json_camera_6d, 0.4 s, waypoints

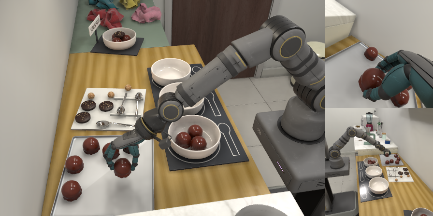R -114 159 798, -17 89 42, -98 -11 -15, 41, tips 13 7 105, 18 61 105, 3 61 105. Base. Camera 697, 0 -77 -64
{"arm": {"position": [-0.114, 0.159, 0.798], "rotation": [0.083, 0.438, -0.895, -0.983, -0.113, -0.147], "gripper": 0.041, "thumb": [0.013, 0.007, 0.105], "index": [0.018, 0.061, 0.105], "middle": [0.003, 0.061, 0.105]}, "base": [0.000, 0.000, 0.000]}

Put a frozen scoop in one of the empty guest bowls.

{"arm": {"position": [-0.048, 0.051, 0.886], "rotation": [-0.382, 0.391, -0.837, -0.889, -0.404, 0.217], "gripper": 0.026, "thumb": [0.013, 0.015, 0.104], "index": [0.018, 0.058, 0.105], "middle": [0.003, 0.059, 0.105]}, "base": [0.000, 0.000, 0.000]}
